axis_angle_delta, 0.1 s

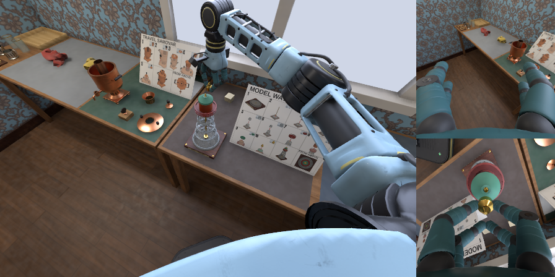R 614 -203 341, 3 1 -100, 96 27 3, 17, tips 19 -17 131, 19 17 131, -19 7 128, -19 -6 128. L 470 501 509, 91 16 -38, 17 -98 0, 112, tips 19 66 131, 19 -66 131, -19 -66 131, -19 66 131. Base. Head -18 54. Camera 123 -22 722, 56 -18 -81, -31 -95 0

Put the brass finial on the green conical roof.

right position: 0.0 0.6 -0.3; gripper: 0.2; thumb: 0.0 0.8 -0.3; index: 0.0 -1.5 -0.6; middle: 0.0 -0.3 -0.1; ring: 0.0 0.3 -0.1
left position: 0.0 0.0 0.0; index: 0.0 0.0 0.0; middle: 0.0 0.0 0.0; ring: 0.0 0.0 0.0
head: 0.0 -0.1
